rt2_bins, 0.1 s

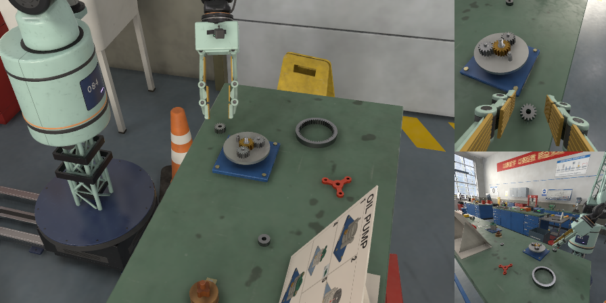R 624 -135 69, 16 -60 -79, -97 -26 0, 54. Camera 1037 -1242 952, -25 71 -66, 95 29 -5

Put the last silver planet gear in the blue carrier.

0 128 128 119 128 128 128 177
